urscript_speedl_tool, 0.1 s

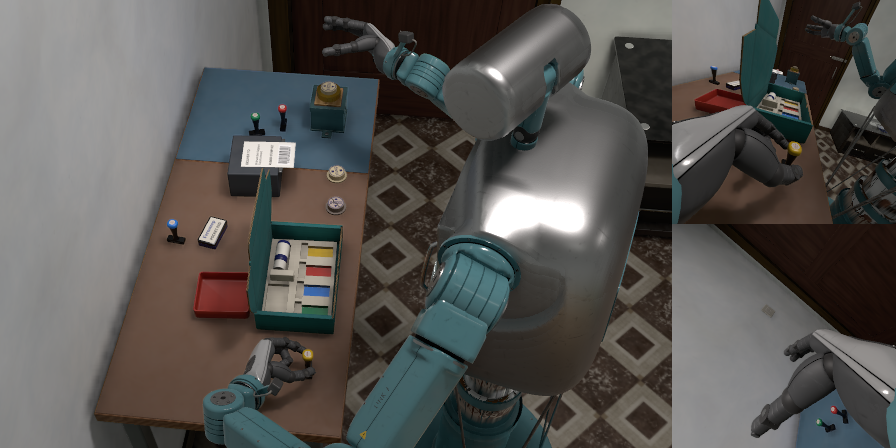R -15 1038 1342, -100 -5 3, 2 14 99, 96, tips 15 -12 123, 21 106 124, 4 106 125. L -60 1316 759, 77 56 30, 36 0 -93, 18, tips 15 -23 125, 15 -69 126, 7 -43 74. Base. Camera 2213, 0 77 63, 100 0 0

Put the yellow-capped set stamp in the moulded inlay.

speedl(in_tool([0.000, 0.000, 0.000, 0.00, 0.00, 0.00]), a=5) # right
rq_move(0) # right
set_thumb([0.000, 0.000, 0.000]) # right
set_index([0.000, 0.000, 0.000]) # right
set_middle([0.000, 0.000, 0.000]) # right
speedl(in_tool([0.000, 0.000, 0.000, 0.00, 0.00, 0.00]), a=5) # left
rq_move(228) # left
set_thumb([0.000, -0.010, 0.000]) # left
set_index([0.000, 0.027, 0.000]) # left
set_middle([0.000, 0.000, 0.000]) # left
set_base([0.000, 0.000, 0.00])
